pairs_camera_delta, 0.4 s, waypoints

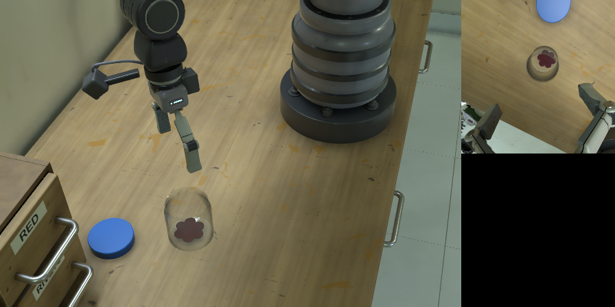R -68 -5 808, 10 80 59, -44 -50 75, 92. Camera 713, -5 -73 -68

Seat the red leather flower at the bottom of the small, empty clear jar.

done
